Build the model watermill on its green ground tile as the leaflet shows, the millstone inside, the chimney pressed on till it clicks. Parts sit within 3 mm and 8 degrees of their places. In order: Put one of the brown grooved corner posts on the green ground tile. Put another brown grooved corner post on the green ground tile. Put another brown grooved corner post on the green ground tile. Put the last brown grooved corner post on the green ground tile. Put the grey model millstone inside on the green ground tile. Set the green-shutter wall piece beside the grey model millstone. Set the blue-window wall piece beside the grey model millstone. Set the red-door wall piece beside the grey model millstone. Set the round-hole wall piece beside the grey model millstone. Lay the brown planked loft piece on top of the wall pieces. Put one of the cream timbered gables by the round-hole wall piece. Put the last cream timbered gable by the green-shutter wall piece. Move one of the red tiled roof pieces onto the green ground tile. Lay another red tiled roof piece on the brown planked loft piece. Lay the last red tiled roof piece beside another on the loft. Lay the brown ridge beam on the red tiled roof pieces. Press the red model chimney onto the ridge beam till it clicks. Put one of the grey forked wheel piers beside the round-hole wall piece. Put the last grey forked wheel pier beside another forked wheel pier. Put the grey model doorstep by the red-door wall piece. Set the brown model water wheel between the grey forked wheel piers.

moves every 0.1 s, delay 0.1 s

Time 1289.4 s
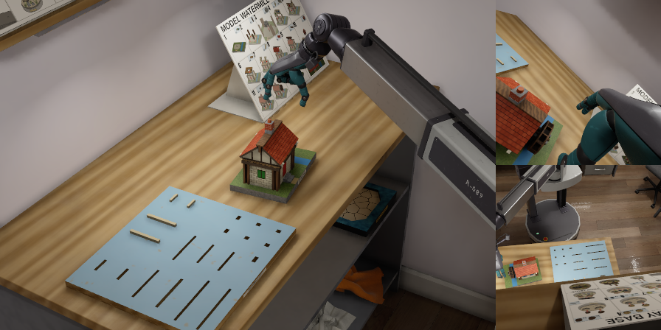C534 R520730666500600501410500544081t515499622i524595622m506596623r491531579l482532571e557686635

hold
hold
R499500500
hold
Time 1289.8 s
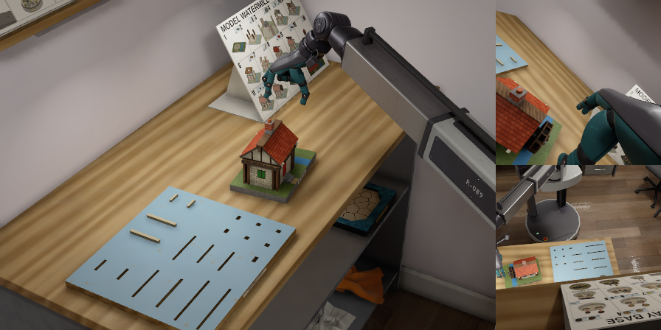C534 R520730666500600501410500544081t515499622i524595622m506596623r491531579l482532571e557685635

hold
hold
hold
hold
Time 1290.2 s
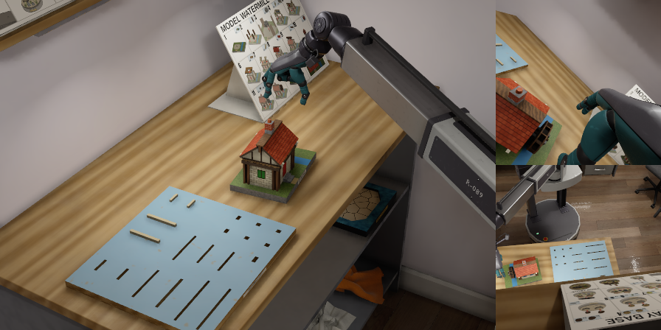C534 R520730666500600501410500544081t515499622i524595622m506596623r491531579l482532571e557685635

hold
hold
hold
hold
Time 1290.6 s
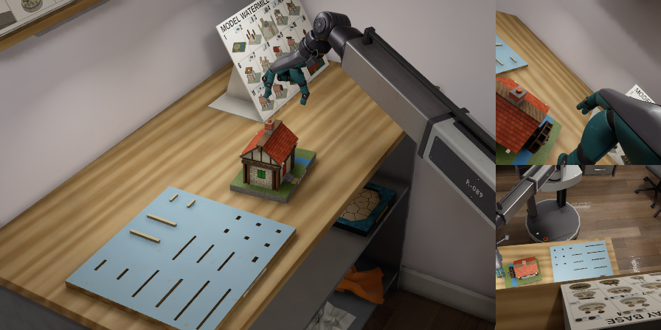C534 R520730666500600501410500544081t515499622i524595622m506596623r491531579l482532571e557685635

done
